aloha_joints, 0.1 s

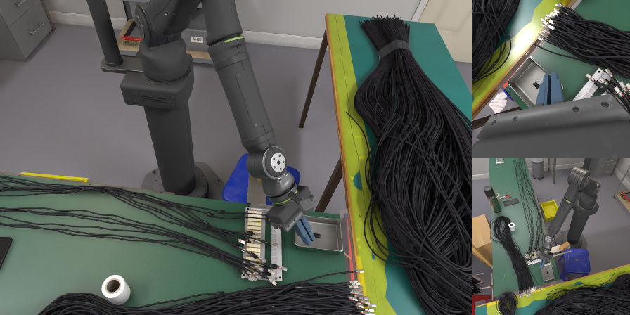R joints 52 55 81 78 12 92, 504 -547 65, 56 -39 -73, -59 -80 -2, 3. Camera 338 -905 793, -4 62 -78, 99 11 4
[0.907, 0.960, 1.411, 1.355, 0.203, 1.605, 0.03]

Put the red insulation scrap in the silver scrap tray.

[0.924, 1.001, 1.330, 1.256, 0.406, 1.496, 0.04]
